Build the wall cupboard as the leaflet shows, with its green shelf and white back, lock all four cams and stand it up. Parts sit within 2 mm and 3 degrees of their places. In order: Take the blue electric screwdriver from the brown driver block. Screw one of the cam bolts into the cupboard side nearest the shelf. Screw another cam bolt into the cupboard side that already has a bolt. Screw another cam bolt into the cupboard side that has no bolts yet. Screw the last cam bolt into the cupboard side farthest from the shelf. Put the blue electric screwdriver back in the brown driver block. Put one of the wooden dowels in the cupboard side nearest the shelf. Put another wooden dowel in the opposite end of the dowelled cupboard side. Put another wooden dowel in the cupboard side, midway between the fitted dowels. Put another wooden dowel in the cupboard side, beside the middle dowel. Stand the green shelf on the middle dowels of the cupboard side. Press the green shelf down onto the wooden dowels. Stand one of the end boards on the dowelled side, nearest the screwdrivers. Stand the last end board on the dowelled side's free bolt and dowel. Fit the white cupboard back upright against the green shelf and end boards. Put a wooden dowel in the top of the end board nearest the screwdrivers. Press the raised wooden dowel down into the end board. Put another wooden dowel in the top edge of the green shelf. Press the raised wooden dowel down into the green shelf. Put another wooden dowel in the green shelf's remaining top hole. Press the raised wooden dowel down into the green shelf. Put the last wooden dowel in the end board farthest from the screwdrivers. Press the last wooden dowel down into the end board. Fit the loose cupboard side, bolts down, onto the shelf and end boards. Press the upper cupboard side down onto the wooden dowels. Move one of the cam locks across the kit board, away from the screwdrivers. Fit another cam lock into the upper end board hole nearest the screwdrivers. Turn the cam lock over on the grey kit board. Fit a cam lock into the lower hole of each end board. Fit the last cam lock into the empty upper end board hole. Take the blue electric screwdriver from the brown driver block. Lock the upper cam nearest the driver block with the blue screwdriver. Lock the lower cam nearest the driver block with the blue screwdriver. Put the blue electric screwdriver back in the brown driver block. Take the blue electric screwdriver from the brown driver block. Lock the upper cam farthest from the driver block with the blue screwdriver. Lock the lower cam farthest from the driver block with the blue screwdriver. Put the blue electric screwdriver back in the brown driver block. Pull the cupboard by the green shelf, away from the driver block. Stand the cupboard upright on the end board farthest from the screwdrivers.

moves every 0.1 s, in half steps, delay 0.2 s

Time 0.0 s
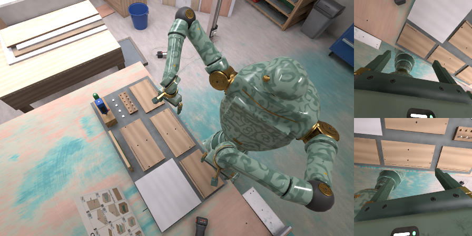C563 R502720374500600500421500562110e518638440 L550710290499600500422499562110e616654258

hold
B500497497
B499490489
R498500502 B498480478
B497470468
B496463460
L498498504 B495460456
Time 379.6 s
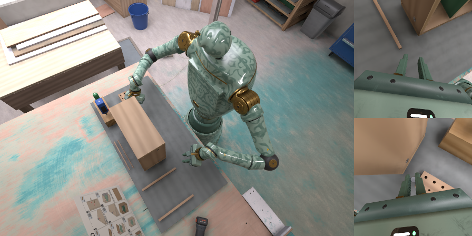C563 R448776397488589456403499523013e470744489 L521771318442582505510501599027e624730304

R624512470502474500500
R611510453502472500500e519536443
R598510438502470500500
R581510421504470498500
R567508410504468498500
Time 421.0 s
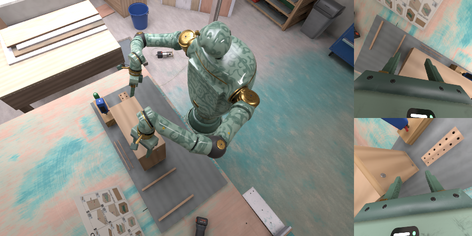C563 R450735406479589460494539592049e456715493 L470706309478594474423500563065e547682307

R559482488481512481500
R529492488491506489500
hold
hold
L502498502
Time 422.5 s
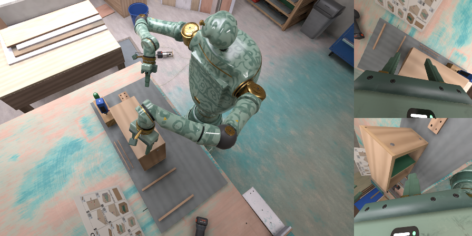C563 R470717405488582444516557580000e460692503 L471694310478594474423499563065e551661310

L500498500
hold
hold
B500499495
B501496483
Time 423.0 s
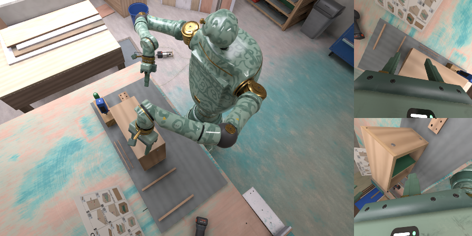C563 R470717405489582444516557580000e460691504 L470694309478594474422499563065e552660310

B502493469
B503490455
B504487443
B504485434
B504484428
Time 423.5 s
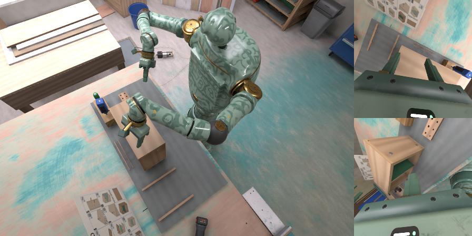C563 R466717415484582445523557579000e465691515 L459694320476594476428499569065e540659315

B504483424
B504483423
B504483426
B504484433
B504486441
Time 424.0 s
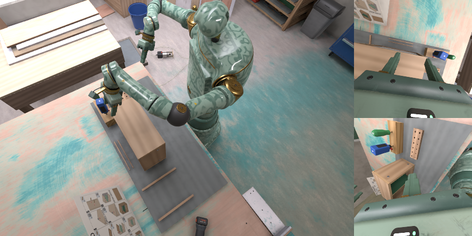C563 R461717447472582450541557571000e485691547 L432694356471594482446499584065e506659334

B503489451
B502492464
B501495479
hold
hold
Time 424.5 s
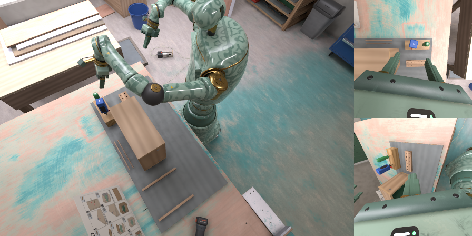C563 R463717478461582457555558560000e506691567 L414694396467594489466500594065e484659355

hold
hold
hold
L498514498
L494534492
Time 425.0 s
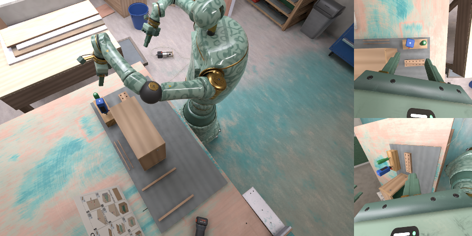C563 R463717479461582458556557559000e507691569 L413694398467594489468499595065e483659356

L489562487
L483582483
L481594481500498500500
L481594483
L483594483
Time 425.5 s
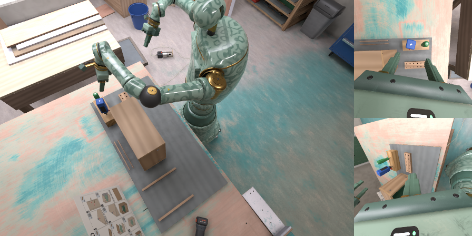C563 R463717479461582458556557559000e507691569 L411706396467594489467500595065e481666354

L483588483
L487570485
L491548491
L498522496
hold
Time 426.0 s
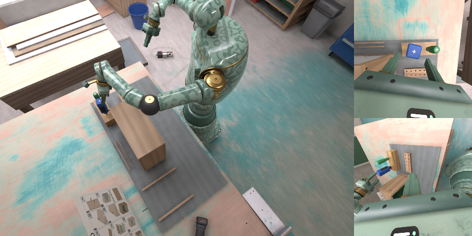C563 R463717479461582458556557559000e507691569 L406729391468594489467500594065e480680353

hold
hold
L500498500
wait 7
L498508500
L494522500
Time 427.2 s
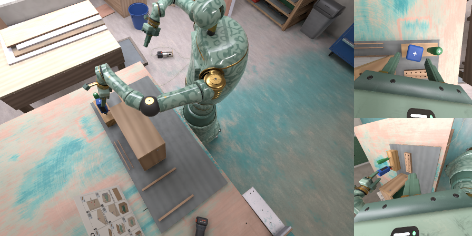C563 R463717479461582458556557559000e507691569 L405732391467594489467500594065e480681353

L488540499
L484550497
L484554497500500498500
L486550495
L486544495
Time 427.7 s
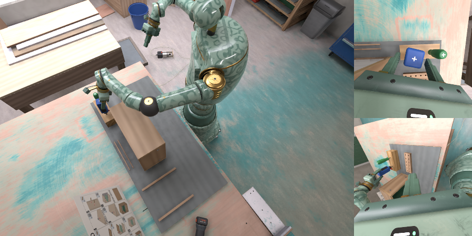C563 R463717479461582458556557559000e507691569 L402741391468594489467500594065e479686355

L488538495
L492528496
L494520498
hold
hold
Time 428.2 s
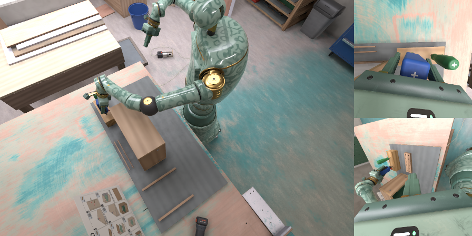C563 R463717479461582458556557559000e507691569 L399751390469594489467500594065e478692359

hold
hold
L502500500500500502460
L502500500500500500460
L502500500500500500460
L500498500500500500490
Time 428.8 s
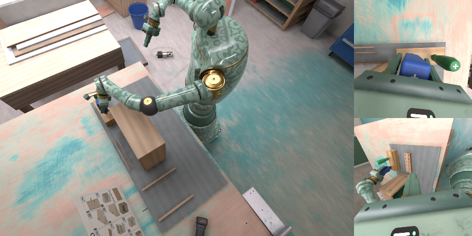C563 R463717479461582458556557559000e507691569 L398752389468594489467500594043e478693359

L500498500500500500490
L500498500500500500490
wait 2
L502488500
L502478500
L502460500
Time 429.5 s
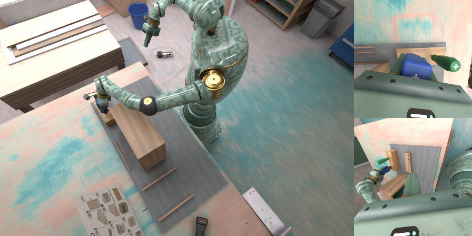C563 R463717479461582458556557559000e507691569 L398752389468594489467500594041e478693360

L500446500
L500436502
L502438502
L502438502
L504436498502500502500e503464490
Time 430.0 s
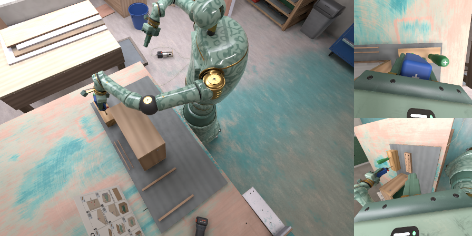C563 R463717479461582458556557559000e507691569 L398742389468594489467500594041e478688358

L523422491516492505500e517458453
L547406479533480510500
L568410468549470515500
L580424465559464518500
L586440465567464514500
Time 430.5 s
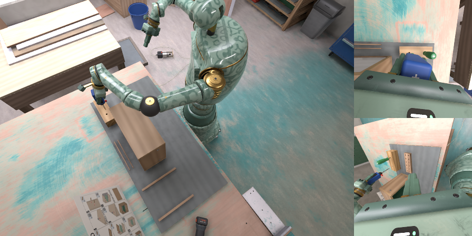C563 R463717480461582458556557559000e507691569 L403723388464593497461488591041e482679348

L586450467571466510500
L584458467572468506500
L584462467574470501500
L584466467574476497500
L580468467574480495500
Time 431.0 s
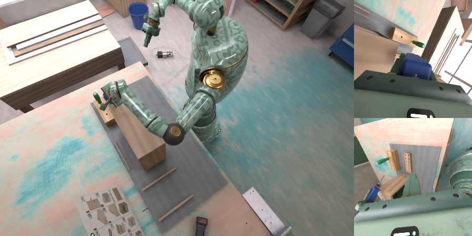C563 R463717479461582458556557559000e507691569 L424708379449578535442438553041e509681317

L562472472558484496500
L541476479540490498500
L519486489522496499500
L508494496
hold
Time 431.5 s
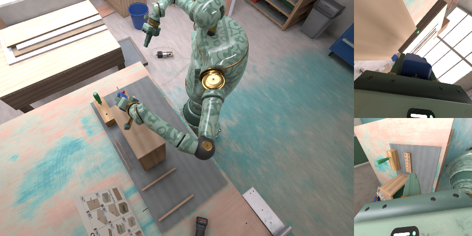C563 R463717479461582458556557559000e507691569 L441701371442552562435424504041e537684306

hold
hold
B499503500
B496508502
B493514504
L504498496 B490519507
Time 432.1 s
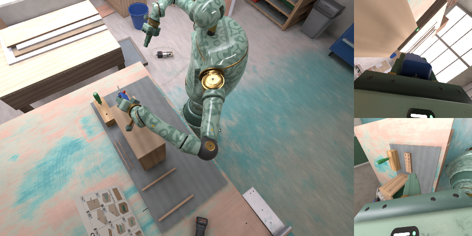C563 R463717479461582458556557559000e507691568 L442700370442550564435424501041e539684305

B487524508
B484529510
B482534511
B480537512
B478540513
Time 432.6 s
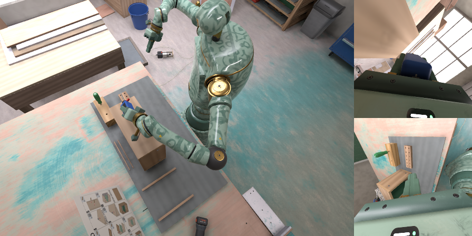C563 R468717466462582457555557561000e510691556 L450701357440550562435424499041e549684294

B477542514
B477543515
B477543515
B477544514
B478542513
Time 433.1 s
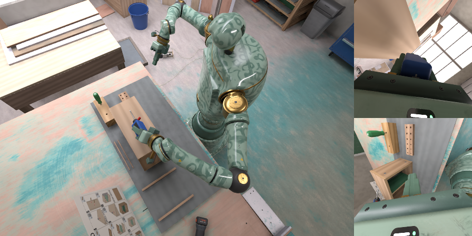C563 R479717441464582455552557563000e517691533 L467700330437550560435424496041e568684273

B478540513
B480537513
B482533511
B484529510
B487525508
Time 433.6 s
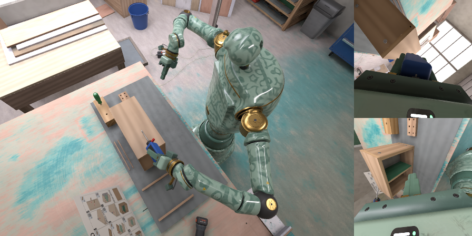C563 R492717415466582454549557566000e525691509 L485700305435550556435424493041e589684252

B490519506
B493513504
B496508503
hold
hold
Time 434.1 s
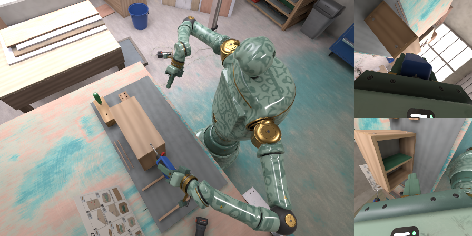C563 R499717402467582453547557567000e530691497 L495701291433550555436424491041e600684241

hold
hold
hold
hold
hold
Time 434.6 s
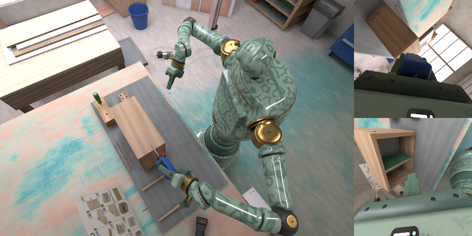C563 R500717401468582453547557567000e530691496 L496700290433550554436424491041e601684240

Le500508502
Le498516502
hold
Le496520502
hold
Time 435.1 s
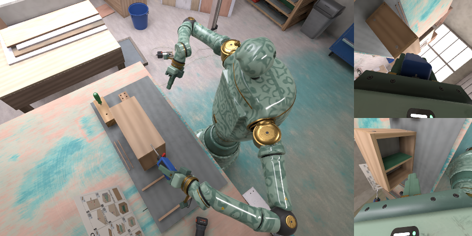C563 R500717401468582453547557567000e530691496 L496700290433550554436424491041e601685240

Le494526502
Le494526502
Le490530505
Le492534504
Le488540507
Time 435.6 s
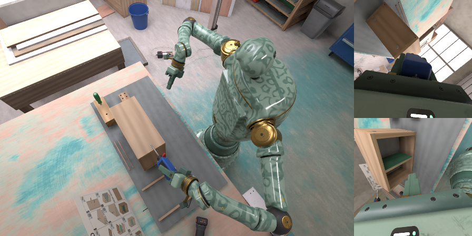C563 R500717401468582453547557567000e530691496 L496701290433551554435424491041e600691241

hold
hold
hold
R500498498 L504494500502500502500
R487498489498494500500 L510480493512500505500
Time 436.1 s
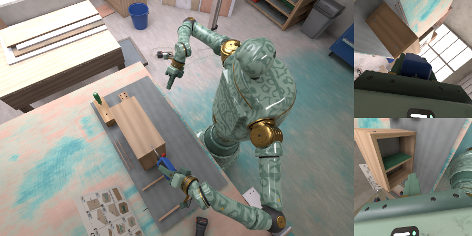C563 R500717401468582453547557567000e530691496 L496701290433550554435424491041e598698242

R474498476498488500500 L517468485522498507500
R466496468498484500500 L519476483524498507500
R462496464498484500500 L517492487522498507500e544468497
R462496464496484500500 L513500491520500507500e530498502
R460496462496482500500 L513508491522500507500e521544509
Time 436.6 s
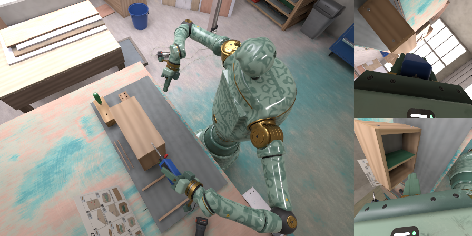C563 R494716396472581449541558570000e526692492 L499696287430539560439423479041e605692241

R445494451494478502500 L523538485526500506500e527604522
R432494438494472502500 L533576480526498504500e537634540
R428492434492470502500 L531606482520498501500
R434490440492472502500 L524616493510500497500
R436492442492474502500 L514616503
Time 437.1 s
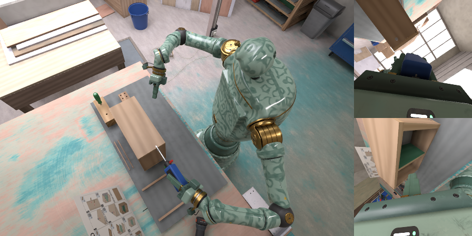C563 R479715383484579441525561575000e517696480 L504707283428522566443427463041e613709245

R430492438490474505500 L508602506500500496500
R424492435488472505500 L504562504498500496500
R426490434488472505500
R441490446490476505500 L502500502
R460494462494484504500
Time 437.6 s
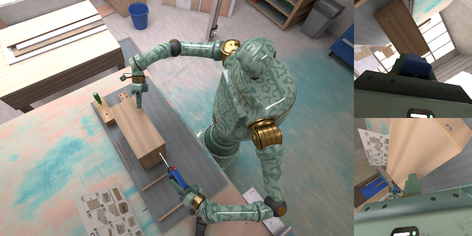C563 R461713366499573432505568573000e507698458 L507731283429523567441429461041e618725254

R481496483496494504500
R494496496
hold
hold
R500500500500500500500
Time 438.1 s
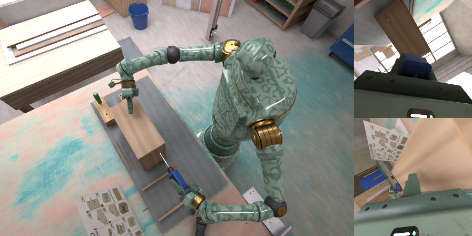C563 R453713359504570429496571570000e504695443 L507731283429523567441429462041e618725254

R502500500
hold
hold
L502496500
R500496502
hold
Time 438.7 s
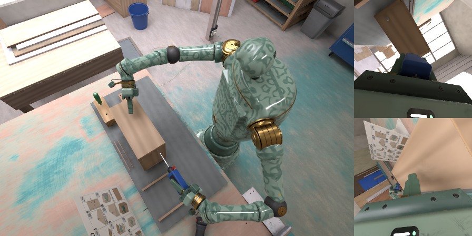C563 R453713359504570429496571570000e504695443 L507731283429523567441429462041e618725254

L502498500
hold
hold
R502506500 L500494504
R502514500 L498492508
R502526502 L497492510
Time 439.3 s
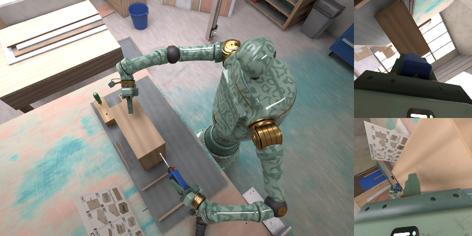C563 R453712360504570429496571570000e504695443 L507731283429523567441429462041e618725254

R502532502 L496496508
R502530502
R502522500
R502516500
R502520500
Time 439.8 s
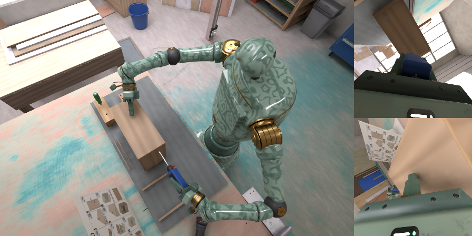C563 R453719360504570429496571570000e505699443 L506731285429523567441429462041e617724254

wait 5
L498498500
hold
hold
hold
L498498502
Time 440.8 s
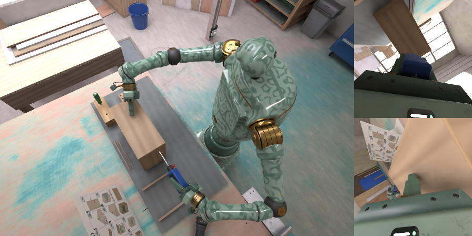C563 R453719360504569428496572569000e505700444 L506731285429523567441429462041e617724254

L496498504
L494498506
L494498508
L494498508
L494498508
L494498508
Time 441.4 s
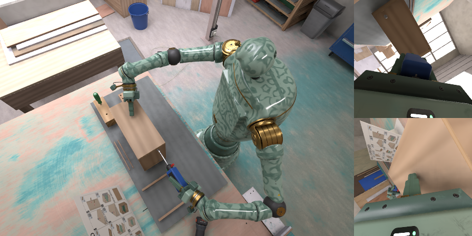C563 R453719360504569428496572569000e505700444 L505730286429523567441429462041e616725254

L493498508
hold
L494498508502500500500
hold
hold
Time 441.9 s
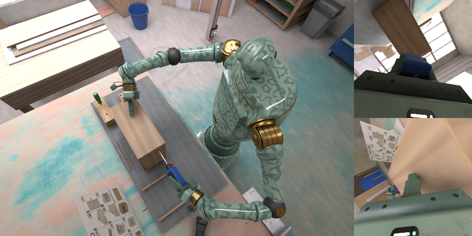C563 R453719360503570428496572569000e505699444 L505730287429523567441429462041e616724253

hold
hold
hold
R502518500 L495498510
hold
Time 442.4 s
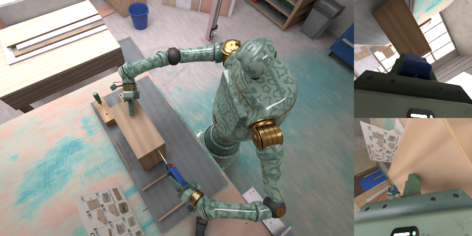C563 R453719360503570428496572569000e505699444 L505730287429523566441429461041e616724253

L493498512
L491498515
hold
hold
hold
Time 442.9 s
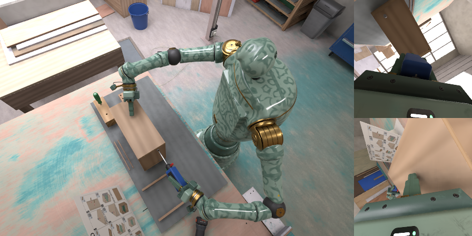C563 R453719360503570428496572570000e505699444 L505730287429523566441429461041e616724253

hold
L493500516
hold
hold
hold
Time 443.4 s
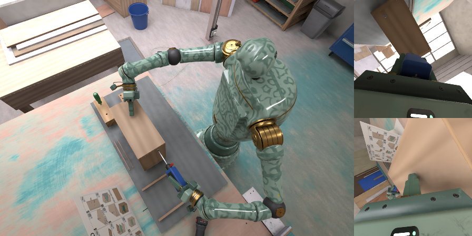C563 R453719360503570428496572570000e505699444 L505730287429523566441429461041e616725253

hold
hold
L491498517
hold
hold
